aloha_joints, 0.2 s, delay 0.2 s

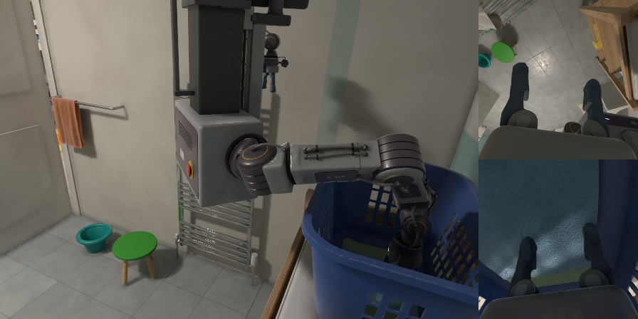R joints 114 40 28 88 44 -19 92, 408 -347 939, 0 0 -100, 70 -72 0, 61. L joints 162 8 -40 72 -77 -84 36, 353 369 1324, 0 0 -100, 0 -100 0, 72. Torso joints 579. Base. Camera -236 -743 1517, 36 85 -39, 93 -37 4
[2.821, 0.143, -0.705, 1.260, -1.337, -1.467, 0.625, 1.00, 1.989, 0.699, 0.480, 1.542, 0.769, -0.334, 1.602, 0.84, 0.579, 0.000, 0.000, 0.000]

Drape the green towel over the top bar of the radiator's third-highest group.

[2.821, 0.143, -0.705, 1.260, -1.337, -1.467, 0.625, 1.00, 1.935, 0.691, 0.484, 1.516, 0.735, -0.315, 1.604, 0.84, 0.579, 0.000, 0.000, 0.000]
